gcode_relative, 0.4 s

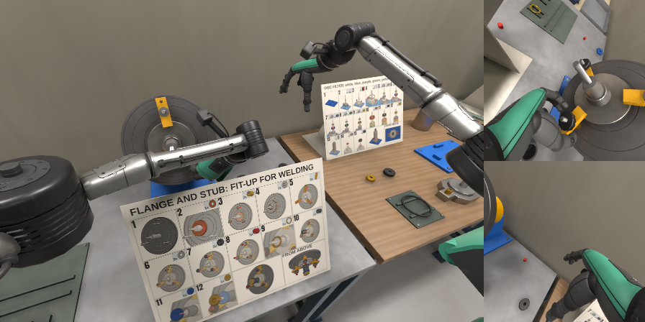R 613 -372 289, 9 5 -100, 98 15 9, 96, tips 15 -12 123, 24 105 124, 6 106 125, -10 40 67, -21 39 60. L 558 -70 178, 91 1 -42, 31 -71 64, 52, tips 16 -13 124, 24 -80 125, 6 -81 125, -10 -40 66, -21 -39 60. Base. Head -18 40. Camera 92 -27 565, 71 -24 -66, -31 -95 1

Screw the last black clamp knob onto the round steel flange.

T1 G91 G1 X-10.5 Y-4.9 Z-1.6 A-2.3 B3.1 C1.7 S96.0
T2 G91 G1 X0.0 Y0.0 Z0.0 A0.0 B0.0 C0.0 S52.3
